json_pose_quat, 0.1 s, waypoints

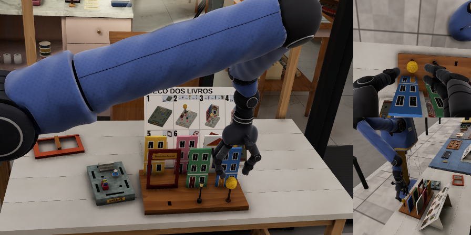R 421 -869 150, 0 0 -100, 5 100 0, 56, tips 0 -40 177, 15 39 178, -15 39 178. Base. Camera -678 -368 993, 84 -23 -49, -21 -97 8
{"arm": {"position": [0.421, -0.869, 0.150], "rotation": [0.000, 0.027, 1.000, 0.000], "gripper": 0.056, "thumb": [0.000, -0.040, 0.177], "index": [0.015, 0.039, 0.178], "middle": [-0.015, 0.039, 0.178]}, "base": [0.000, 0.000, 0.000]}

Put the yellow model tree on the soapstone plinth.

{"arm": {"position": [0.422, -0.870, 0.143], "rotation": [-0.001, 0.022, 1.000, 0.001], "gripper": 0.050, "thumb": [0.000, -0.035, 0.177], "index": [0.015, 0.034, 0.178], "middle": [-0.015, 0.034, 0.178]}, "base": [0.000, 0.001, 0.000]}
